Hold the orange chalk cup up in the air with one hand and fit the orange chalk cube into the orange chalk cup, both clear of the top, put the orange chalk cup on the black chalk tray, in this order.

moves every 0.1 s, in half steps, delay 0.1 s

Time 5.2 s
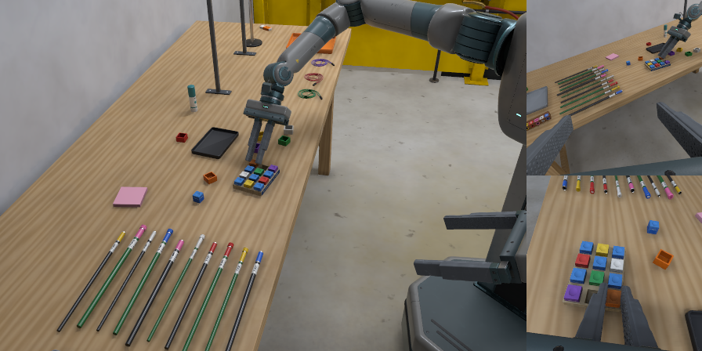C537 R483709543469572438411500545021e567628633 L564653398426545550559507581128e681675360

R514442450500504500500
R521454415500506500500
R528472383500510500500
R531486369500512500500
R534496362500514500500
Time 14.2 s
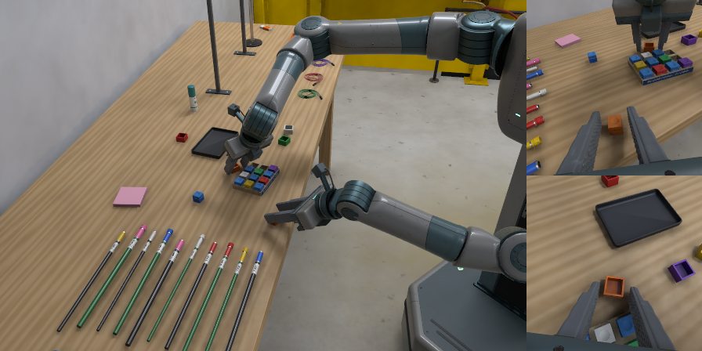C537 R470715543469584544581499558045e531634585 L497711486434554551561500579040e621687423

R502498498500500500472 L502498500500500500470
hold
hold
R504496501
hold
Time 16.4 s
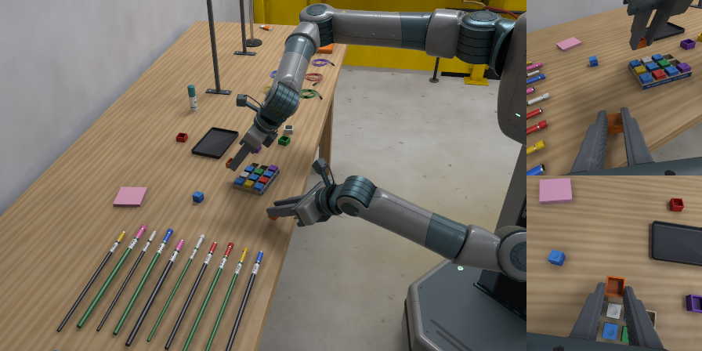C537 R471703531449584520535499593028e535629595 L497706486434554551561500579021e620686423

R508484463500448500500e514490529 L502476498500502500500
R510486461500448500500e513492525 L502472498500504500500
R510486461500448500500e513492525 L503470496500506502500
R512488462498448500500e514496523 L503468495500508502500
R512488462498448500500e512494521 L506466493500510500500
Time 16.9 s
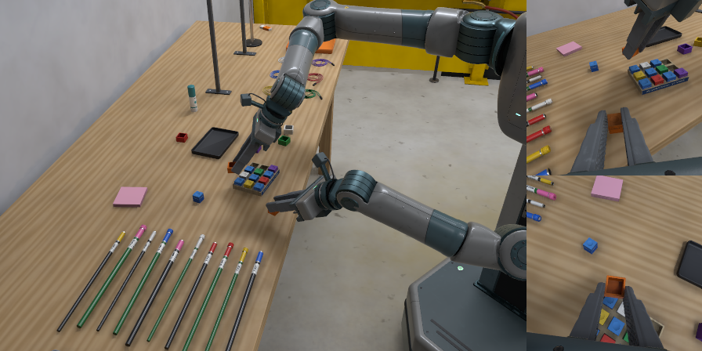C537 R472701523446584499497499600028e538627601 L497701486435554553563500578021e619683421

R514486462498448500500 L504466489500510500500
R514486460500448500500 L505466487500512500500
R514486460500448502500 L505466485500512500500
R514488462500448500500 L506466483500512500500
R516488462498448500500 L506466483500512500500
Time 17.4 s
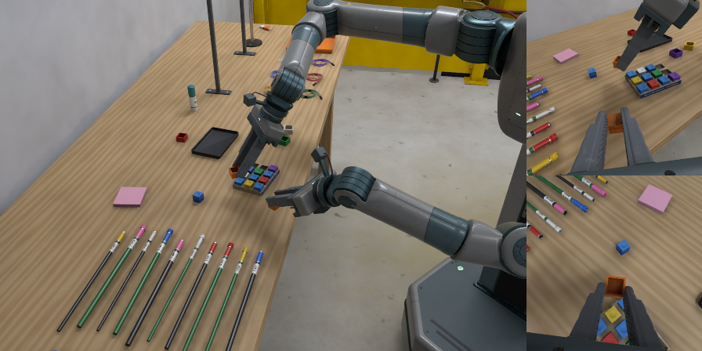C537 R474699515450584481463499593028e541626606 L497695483439555558569500573021e617678418

R516488462498448500500 L504466480500512500500
R516488462498448500500 L504468480500514500500
R516488462500448502500 L504468478500514500500
R516488462500448502500 L504470478502514500500
R518490463500448500500 L507470477502512500500
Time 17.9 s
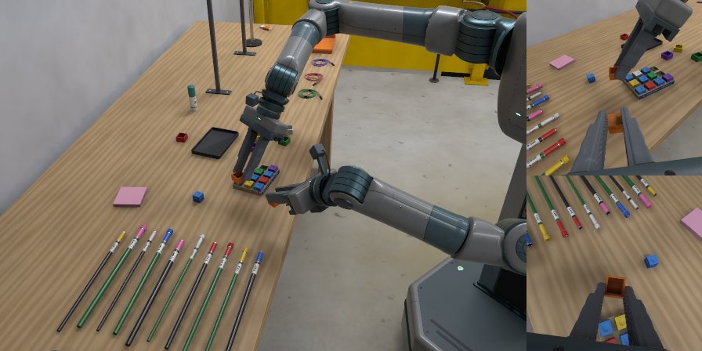C537 R477697509459584465435499576028e542625607 L497690480444555562574500567021e615674416

R518490463498448500500 L505470476500512502500
R520490463498448500500e489494485 L505472476500512502500
R519490465498448500500 L505474476500512500500
R519488465500446500500 L503474474500512500500
R519488465500446500500 L503472474500512500500
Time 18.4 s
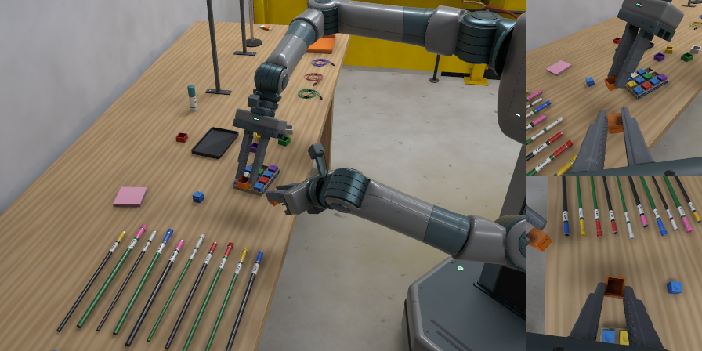C537 R480696502473584453413500549028e541625606 L498685475449554567580500560021e614669413

R519488465500446500500 L503474474500512500500
R519490465500448500500 L503476474500512500500
R521490468500448502500 L505478475500512500500
R521490468500448502500 L503478476500510502500
R521490468498448500500 L503480476500510502500
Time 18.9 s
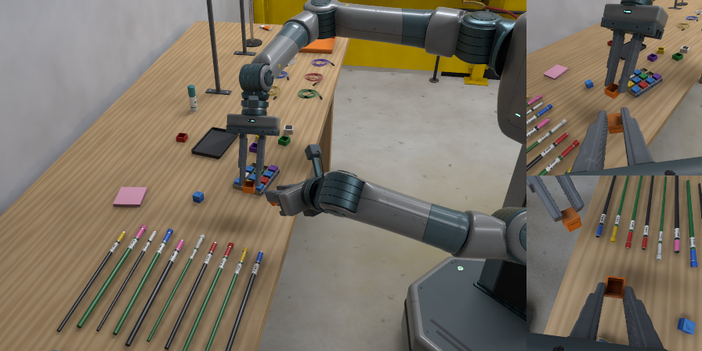C537 R483694495492584447401500515028e538625601 L498681470455554571584500554021e611663412

R521490468498448500500 L502484478500508500500
R520492469500448500500 L502484480500508500500
R521492468500448500500 L502488482500508500500
R523490466500448500500 L499490485500508500500
R527490457500448500500 L498494489500506500500
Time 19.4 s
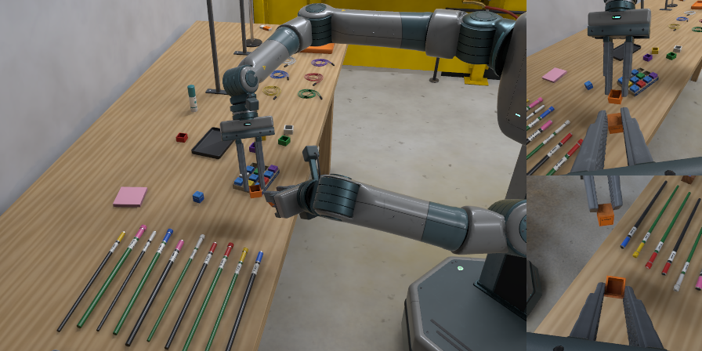C537 R486693489511584447402500480028e533627592 L497678466459554573587500549021e609658412

R530488443500452500500e470502414 L497498495500506500500
R535484417500466500500e470496408 L498502502
R539482398e475492413 L499504504
R538484402500492502500 L501504504500502502500
R534488421 L502500502500502502500
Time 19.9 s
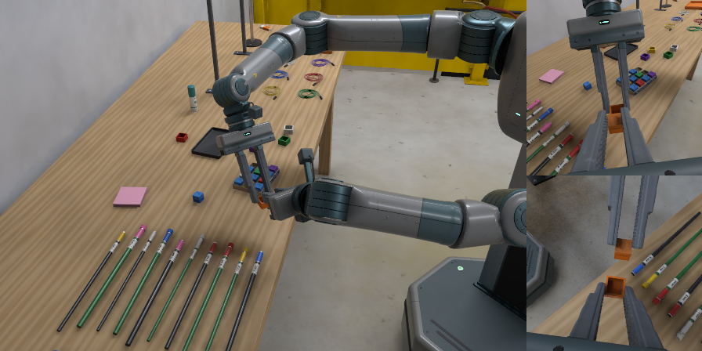C537 R493691473524584452411500455028e527626574 L496679466462554575589500546021e607654415

R522492451 L502498502
L504498503
hold
hold
R504496499
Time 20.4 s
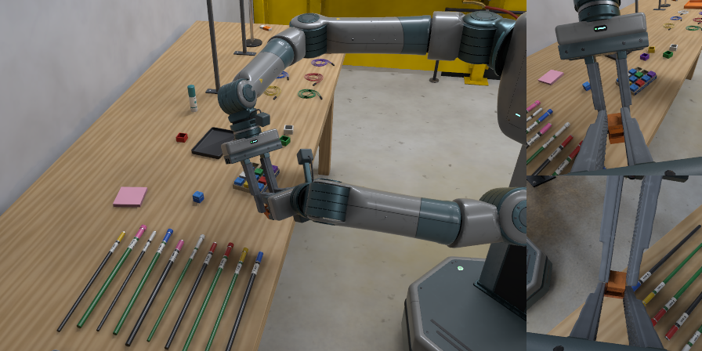C537 R495690467524584451411500455028e526626571 L496679466462554575589500545021e606654416

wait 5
L506496501
hold
hold
hold
hold
L504502501
L504508501498500498500
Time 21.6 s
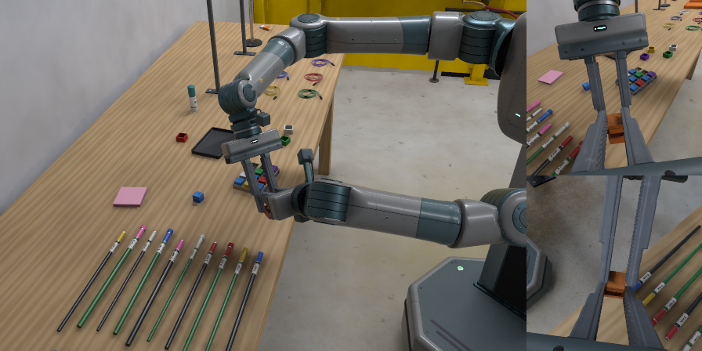C537 R495690467524584451411500455028e526626571 L496679466462554575589500545021e607654415

L504512501
L504512501
L504512499
L504514499
L504514499
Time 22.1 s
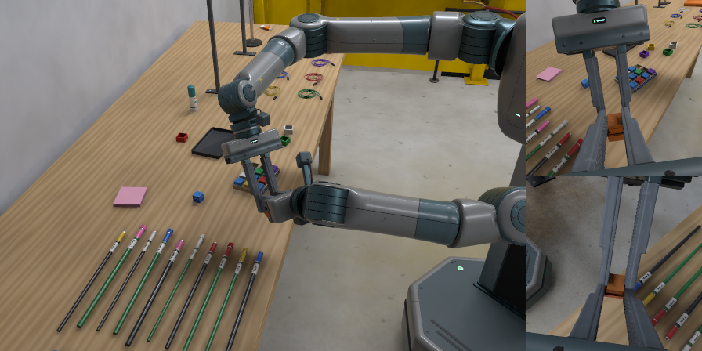C537 R495690467524584451411500455028e526626571 L496682466463555575589500545021e606654416

L504514499
L504512501
L504512501
L506508501
hold
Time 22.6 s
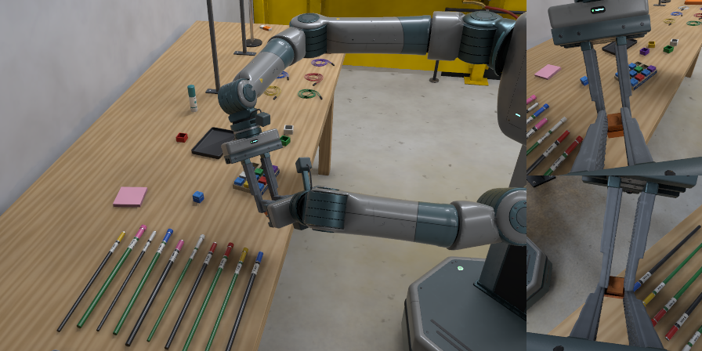C537 R495690467524584451411500455028e526626571 L496685466463555575589500545021e606655417

hold
L504500499
hold
hold
L504498499498500500516
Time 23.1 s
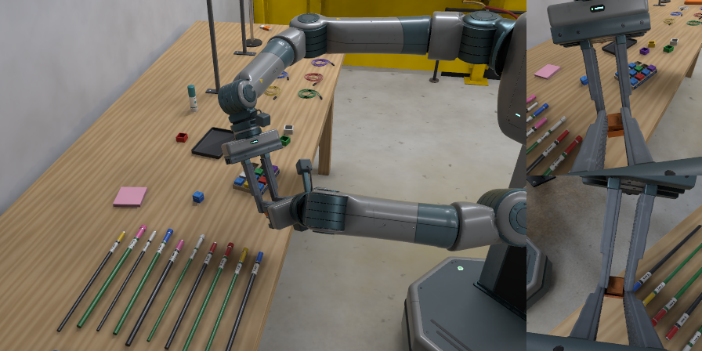C537 R495691467524584451411500455028e526626571 L496685466463555575589500545021e606656417

R502496502 L506496499
R494496517500506500500 L510490492
R486498538500516500500 L514480482
R474498570500528500500 L524468464
R464498599500538500500 L530456451502500502506
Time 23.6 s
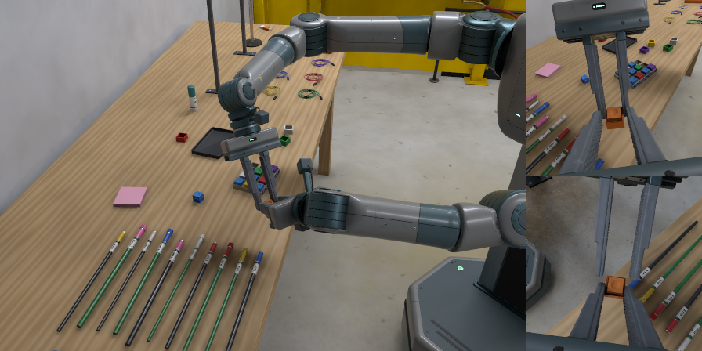C537 R494690470522584450409500459028e527626573 L496684464463555574589500545037e607656416

R455498620500546500500 L537450438
R451500629500550500500 L537450436502500500506
R449502630500552500500e542492602 L533458446
R449502632500552500500 L525466458500500500505
R448502634500552500500
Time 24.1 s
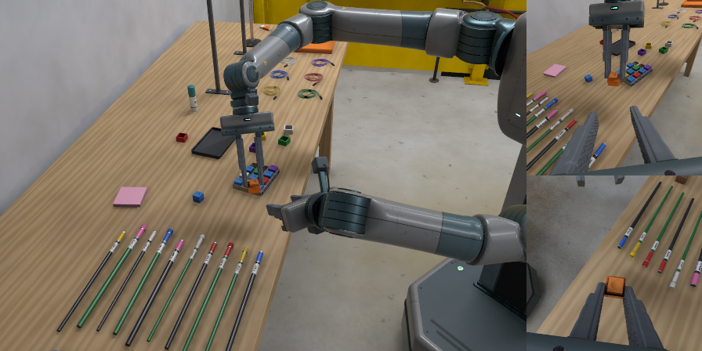C537 R484691493505584446401500490028e534626593 L502676453462555575589500545054e611656405

R448504636502552500500 L509488487500500500506
R448506636502552500500
R448508636502552500500 L504496499500500500506
R448510636500552500500
R448510636500552500500 L504496499500500500504
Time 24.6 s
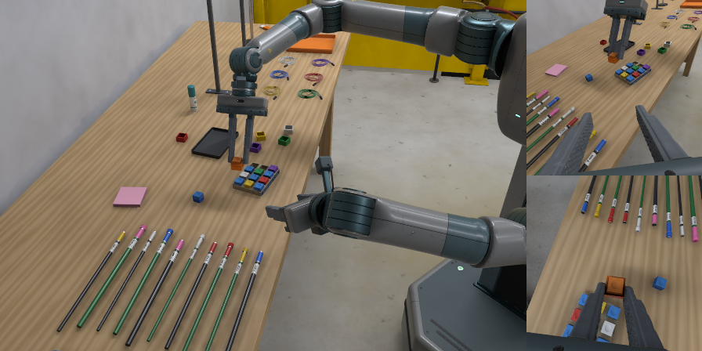C537 R474692520486584448403500525028e545625611 L503674451462555574589500545066e612655403

R448512636500552500500
R449514639502552500500
R449518639502554500500
R449520639502554500500
R450524637500552502500
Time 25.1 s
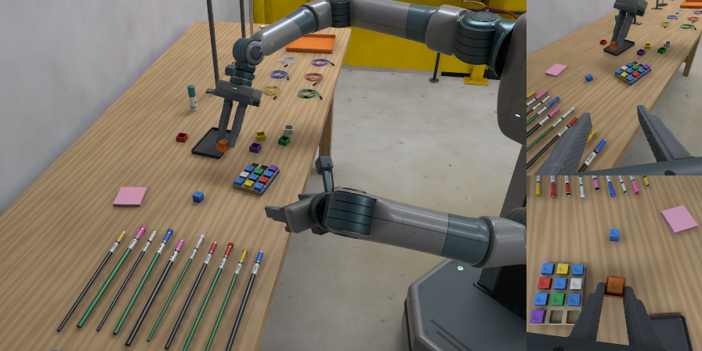C537 R463696547469584456418500557028e554626622 L503674451462555574589500545070e612655403

R452530637500552502500
R453542631502550502500
R458552624502546500500
R468562596502534500500
R480566567502522500500
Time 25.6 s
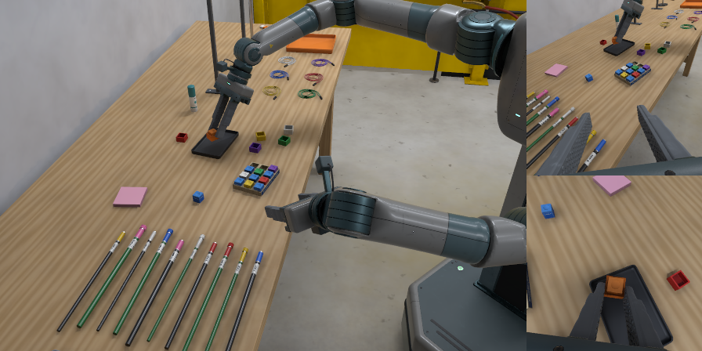C537 R453705575456584469443500582028e559626627 L503674451462555574589500545070e612655403

R490556537
R497540516
R501524506
hold
hold
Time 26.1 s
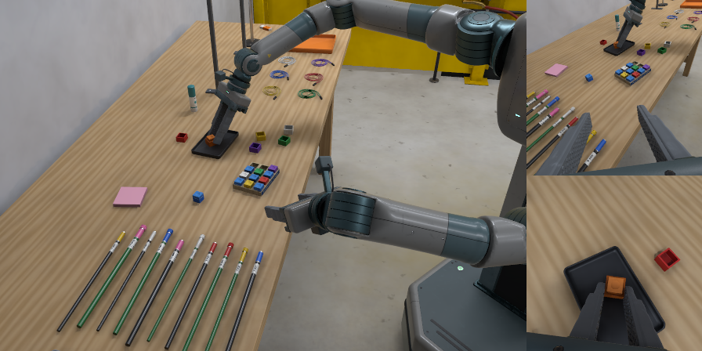C537 R451714579454584472447500585028e558628626 L503674451462555574589500545070e612655403

L504498501
hold
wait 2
R502496498500500500513
hold
R502494498
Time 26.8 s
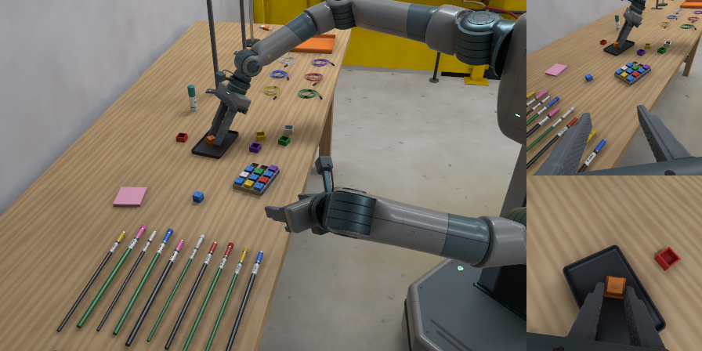C537 R451714579454584472447500585041e558628626 L503674451462555574589500545070e612655403

hold
R504492499
R508482502
R513464505
R522434511
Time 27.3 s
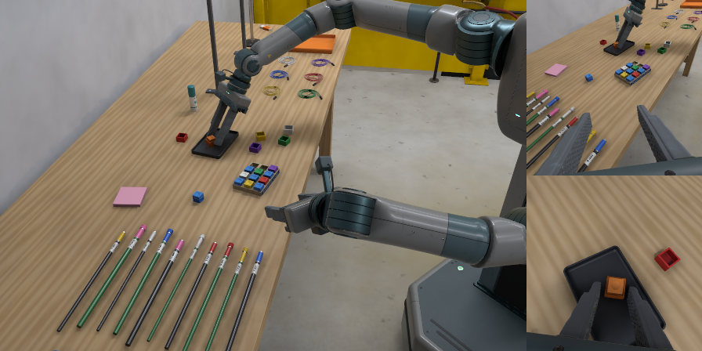C537 R451713579454584472447500585041e558628626 L503674451462555574589500545070e612655403

R529406516500500502511
R535384519
R536380522498500500521
R533396519
R526422513
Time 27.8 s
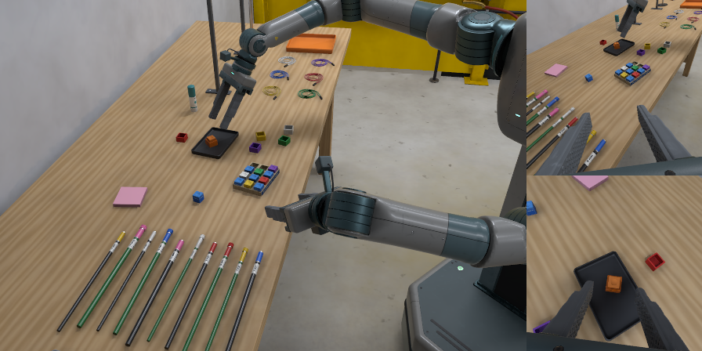C537 R456697582454584472447499585064e566624633 L503674451462555575589500545070e612655403

R517452507
hold
hold
hold
hold
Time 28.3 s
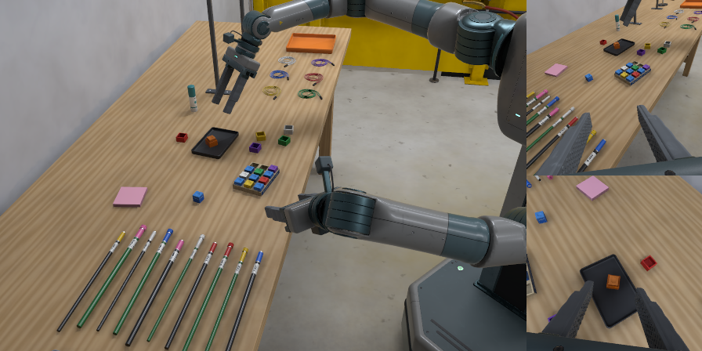C537 R459687584454584472447500585064e569623635 L503674451462555574589500545070e612655403

hold
hold
hold
hold
hold
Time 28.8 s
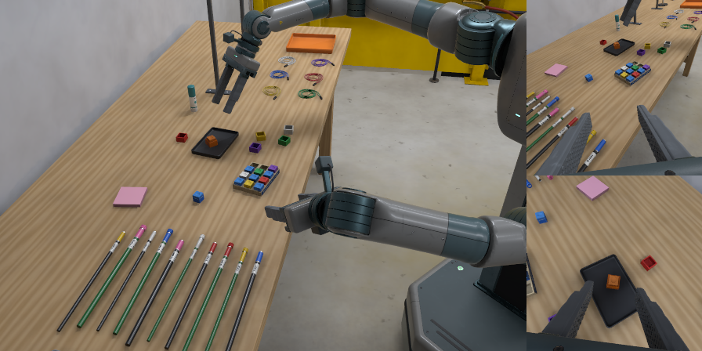C537 R459687584454584471447500585064e569623635 L503674451462555574589500545070e612655403

hold
hold
hold
hold
hold
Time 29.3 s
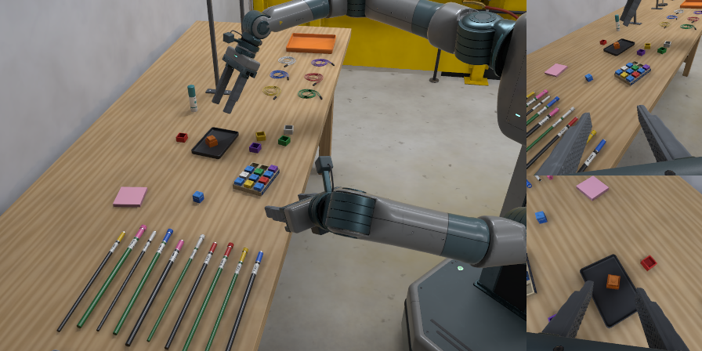C537 R459687584454584471447500585064e569623635 L503674451462555574589500545070e612655403

done
